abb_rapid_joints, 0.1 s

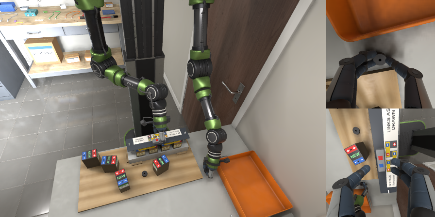R joints -37 -9 109 -25 -69 -140, 403 -29 205, -2 0 -100, -100 1 2, 47, tips 0 -33 145, 12 32 147, -12 31 147. L joints 1 14 48 29 -27 139, 563 204 16, 0 0 -100, 95 -32 0, 18, tips 0 18 144, 12 -17 145, -12 -17 145. Torso joints 844. Base. Camera 852 -163 901, -65 21 -73, 27 96 4
T_ROB_R: MoveAbsJ [-37.2,-9.4,109.0,-24.5,-68.7,-139.9], vmax, fine, tool0;
T_ROB_R: g_MoveTo 47.0;
T_ROB_R: Set_thumb [0.0,-32.6,145.5];
T_ROB_R: Set_index [11.5,31.8,146.9];
T_ROB_R: Set_middle [-11.5,31.2,146.7];
T_ROB_L: MoveAbsJ [0.8,14.2,48.2,28.6,-26.9,138.6], vmax, fine, tool0;
T_ROB_L: g_MoveTo 18.4;
T_ROB_L: Set_thumb [0.0,18.4,144.0];
T_ROB_L: Set_index [11.5,-17.2,145.2];
T_ROB_L: Set_middle [-11.5,-16.8,145.2];
Set_torso [844.1];
Set_base [0.0,0.0,0.0];

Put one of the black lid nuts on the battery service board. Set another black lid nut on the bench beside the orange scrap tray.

T_ROB_R: MoveAbsJ [-37.9,-9.6,107.6,-24.8,-67.7,-138.5], vmax, fine, tool0;
T_ROB_R: g_MoveTo 47.6;
T_ROB_R: Set_thumb [0.0,-33.0,144.9];
T_ROB_R: Set_index [11.5,31.7,147.0];
T_ROB_R: Set_middle [-11.5,32.0,146.4];
T_ROB_L: MoveAbsJ [0.8,14.3,47.9,28.8,-26.8,138.4], vmax, fine, tool0;
T_ROB_L: g_MoveTo 3.4;
T_ROB_L: Set_thumb [0.0,0.8,136.9];
T_ROB_L: Set_index [11.5,-2.7,139.6];
T_ROB_L: Set_middle [-11.5,-1.8,139.2];
Set_base [0.2,0.0,0.0];
